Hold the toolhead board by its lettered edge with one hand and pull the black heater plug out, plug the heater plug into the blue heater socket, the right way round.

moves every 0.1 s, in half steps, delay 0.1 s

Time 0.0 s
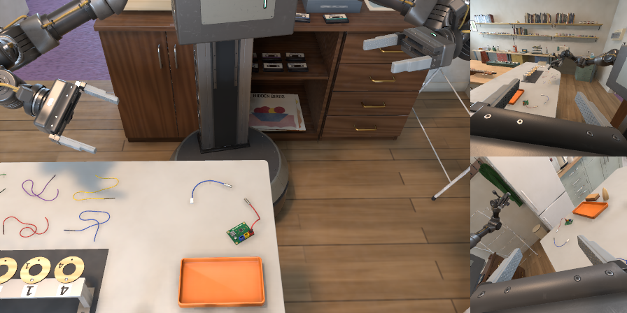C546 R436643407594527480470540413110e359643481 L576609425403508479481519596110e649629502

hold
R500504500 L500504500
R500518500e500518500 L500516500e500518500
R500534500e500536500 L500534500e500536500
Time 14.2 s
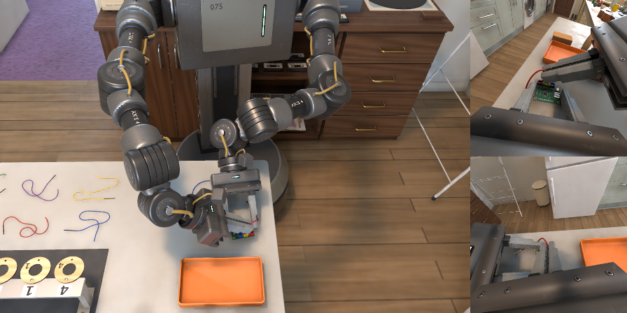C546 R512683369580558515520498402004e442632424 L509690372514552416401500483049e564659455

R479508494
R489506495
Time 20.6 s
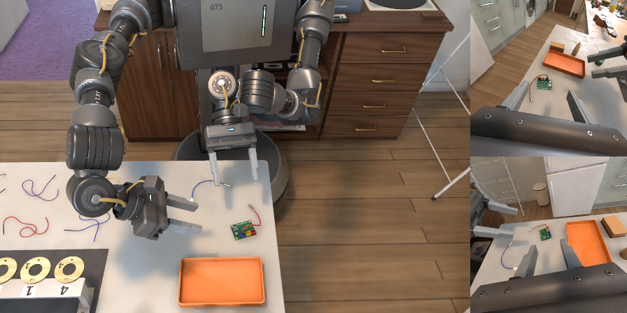C546 R486667364580558515520499402045e431620426 L506669389515555417401500483075e550676463

hold
hold
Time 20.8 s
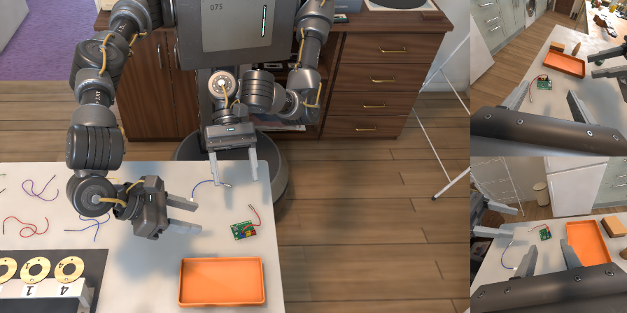C546 R486667364580558515520499402045e431620426 L506669389515555417401500483075e550676463

hold
hold
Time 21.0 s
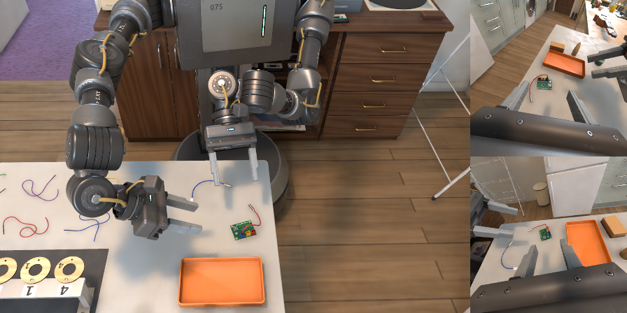C546 R486667364580558515520499402045e431620426 L506669389515555417401500483075e550676463

done
